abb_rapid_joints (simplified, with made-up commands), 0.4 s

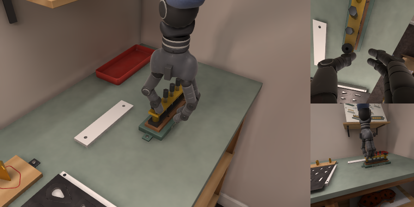R joints 139 34 -126 114 -69 33 -48, 677 -191 967, 0 0 -100, -84 -54 0, 32, tips 0 -29 176, 15 26 178, -15 26 178. Torso joints 465. Base. Camera 297 172 1403, 60 -50 -62, -61 -79 4
MoveAbsJ [138.8,34.0,-126.0,114.5,-69.0,33.3,-48.5], v10, fine, tool0;
g_MoveTo 32.2;
Set_thumb [0.0,-28.7,176.2];
Set_index [15.2,26.2,178.2];
Set_middle [-15.2,25.8,177.8];
Set_torso [465.1];
Set_base [0.0,0.0,0.0];

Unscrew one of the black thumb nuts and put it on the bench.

MoveAbsJ [138.2,34.4,-127.8,110.6,-70.3,33.3,-52.9], v150, fine, tool0;
g_MoveTo 30.6;
Set_thumb [0.0,-26.7,176.8];
Set_index [15.2,26.5,178.2];
Set_middle [-15.2,25.6,177.6];
Set_base [0.1,0.0,0.0];
